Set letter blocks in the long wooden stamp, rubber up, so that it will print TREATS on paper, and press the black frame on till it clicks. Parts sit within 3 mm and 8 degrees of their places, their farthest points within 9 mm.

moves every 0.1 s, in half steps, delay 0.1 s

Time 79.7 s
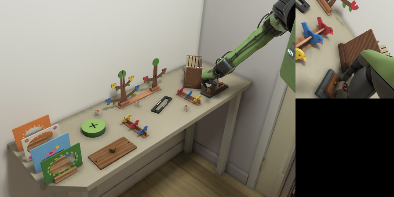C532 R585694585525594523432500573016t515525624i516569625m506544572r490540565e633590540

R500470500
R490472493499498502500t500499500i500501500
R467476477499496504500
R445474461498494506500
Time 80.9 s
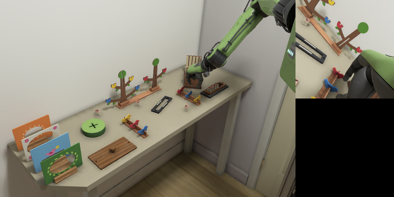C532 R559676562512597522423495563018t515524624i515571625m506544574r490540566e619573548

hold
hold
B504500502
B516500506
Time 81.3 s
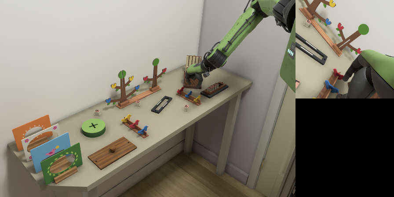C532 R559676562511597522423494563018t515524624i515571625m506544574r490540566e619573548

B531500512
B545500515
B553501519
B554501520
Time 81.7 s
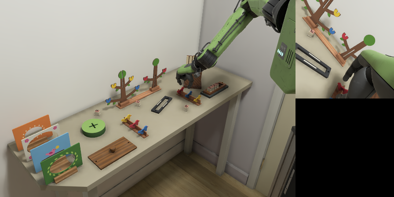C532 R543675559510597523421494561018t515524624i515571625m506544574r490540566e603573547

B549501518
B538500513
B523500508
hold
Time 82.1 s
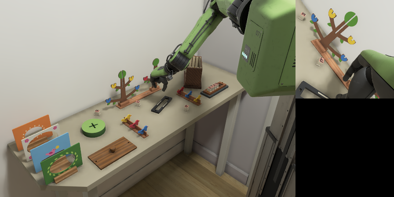C532 R514676553510597523417495556018t515524624i515571625m506544574r490540566e575573544

hold
hold
hold
hold
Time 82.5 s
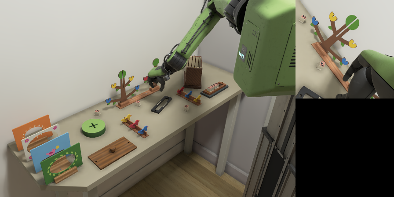C532 R513676552509597523417494556018t515524624i515571625m506544574r490540566e573573544

hold
hold
hold
hold
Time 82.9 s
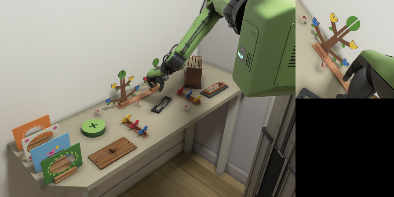C532 R512676552509597523417495556018t515524624i515571625m506544574r490540566e573573544

hold
R486502506502498501500
R472506510505494504500
R457512509507492504500
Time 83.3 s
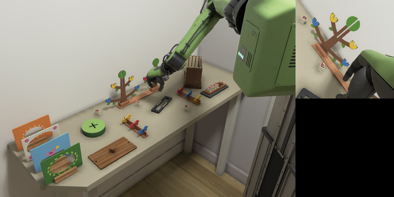C532 R511676553509597524417494555018t515524624i515571625m506544574r490540566e574575544

R444516503507490504500
R432524489505486504500
R424528476504484501500
R415530458504482501500
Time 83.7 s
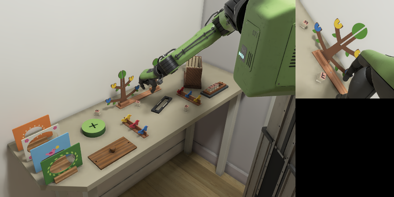C532 R500680553504596529413490548018t515524624i515571625m506544574r490540566e580593537

R408528445501480503500
R407522437501478503500
R409516431501478503500
R411510430501480503500
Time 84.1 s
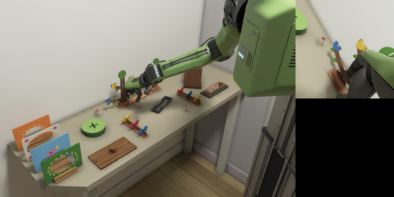C532 R482686542499595530407488536018t515524624i515571625m506544574r490540566e573614522

R410508433502480501500
R405506451505484497500
R404506473506490494500
R415506504508496488500
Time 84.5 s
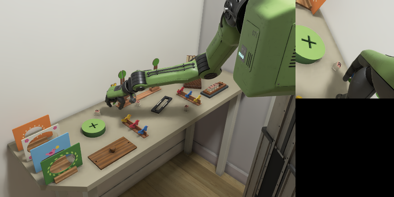C532 R462688528495595531403488522018t515524624i515571625m506544574r490540566e559625507

R435506525507502485500
R455502528504504487500
R472500516503502490500
R487498506502500494500
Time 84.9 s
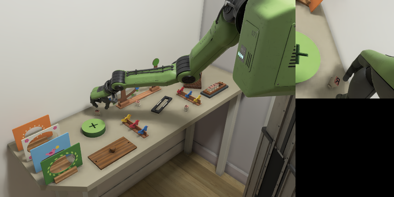C532 R447690531504593535402497521018t515524624i515571625m506544574r490540566e538624499

hold
hold
hold
hold
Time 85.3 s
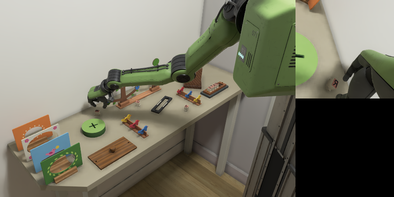C532 R445690532507593536402499521018t515524624i515571625m506544574r490540566e535623498

hold
R493506502
R489514503498500499500
R485520500498498499500
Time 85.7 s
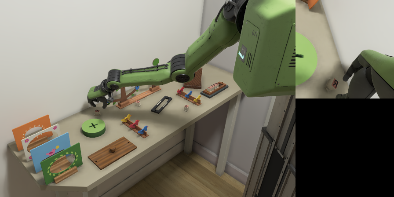C532 R445690532507593536402499521018t515524624i515571625m506544574r490540566e534622498

R486522498498498499500
R490522499498498499500
R496522499
R500518500498500499500
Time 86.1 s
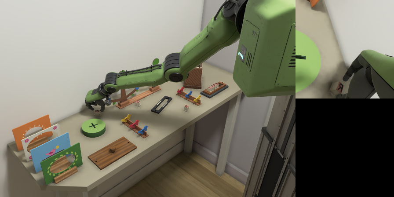C532 R442695532507594534402500520018t515524624i515571625m506544574r490540566e528620495

R500514500
hold
R501502498
hold
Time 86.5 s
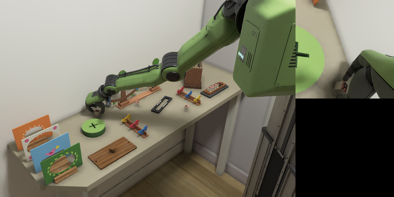C532 R442698532507594533402500520018t515524624i515571625m506544574r490540566e525619494

Rt500504500i500495500
hold
Rt500504500i500494500
Rt500503500i500494500
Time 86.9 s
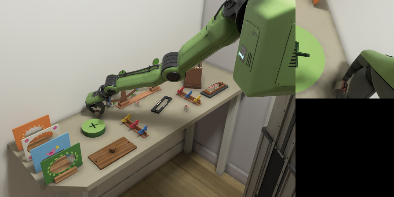C532 R442698532507594533402500520013t515527624i515567626m506544574r490540566e526619494

Rt500503500i500494500
Rt500503500i501494500
Rt500504500i501494500
Rt500502500i501496499
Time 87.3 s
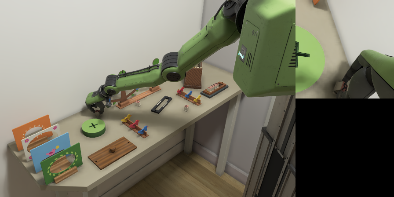C532 R442698532507594533402500520009t515529624i515561626m506544574r490540566e526619494

Rt501508498i501491497m500500498r500501498
Rt501513496i502486495m500500497r500500497
Rt501514496i502487495
Rt501516496i502485495m500500497r500500497
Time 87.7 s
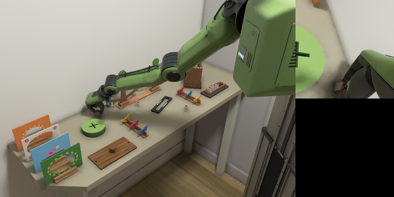C532 R442698532507594533402500520007t515530624i516560626m506544572r490540563e526619494

Rm500500497r500500497
Rm500500497
Rm500500497r500501497
R500496500
R500490500m500500497r500501497
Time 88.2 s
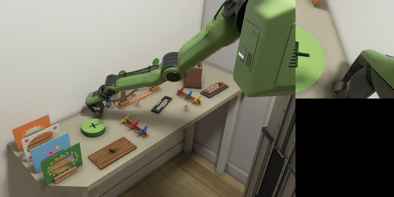C532 R442698532507594533402500520007t515530624i516560626m506544568r490540560e526619494

R500482500502500501500
R500476500
R502466501502502501500m500500497r500501499
R504454499504502501500
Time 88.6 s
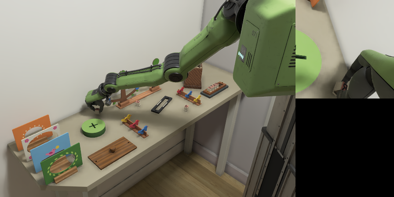C532 R442694532507594534402500520007t515530624i515560626m506544566r490541557e528620495

R523460493502502507500
R557482478499500516500
R586484475496498520500
R594460482497500516500
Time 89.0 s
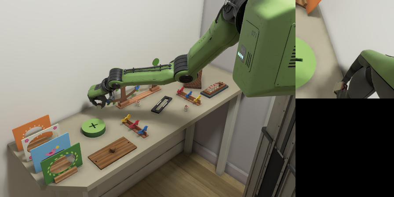C532 R447687530502594535402494521007t515530624i515560626m506544563r490542556e541624501

R595450497496506511500
R604460516496512505500
R609478539497516501500
R608492558496520499500t502515496m500501499r500501499
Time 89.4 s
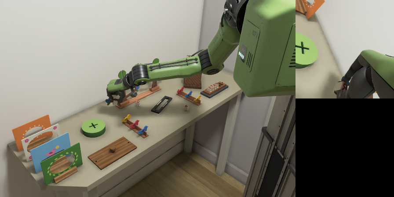C532 R468678530495594533404486525007t515530624i515560626m506544563r490542556e566620516

R604500569497524497500
R603502573497524497500
R597500565495522496500
R587496555495522496500
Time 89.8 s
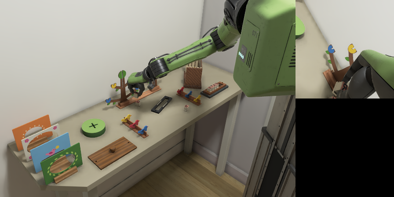C532 R491677544501595531409488540007t515530625i515560626m507545562r490543556e578601532

R571496540494518498500
R555496526494514498500
R536498513497510497500
hold
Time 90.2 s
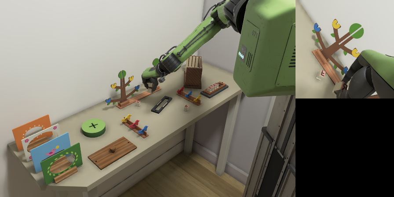C532 R506676553506596526415491552007t515530625i515560626m507545562r490543556e577581542

R506500500
hold
hold
B499500496
